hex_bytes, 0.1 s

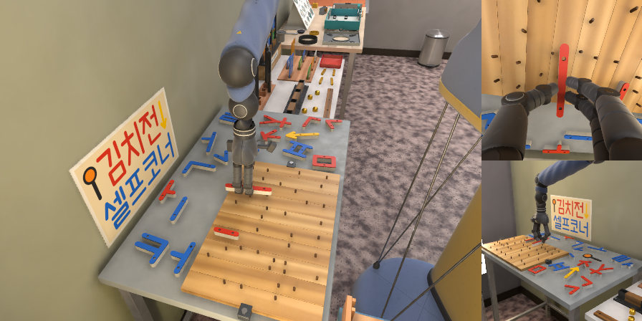R -17 653 703, -2 100 -5, -19 -5 -98, 9, tips 0 -17 176, 15 15 178, -15 15 178. Base. Camera 724, -3 62 78, 100 5 0

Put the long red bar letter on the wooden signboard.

82E84C83280680C85AFFF800800800800800800800800800800800800
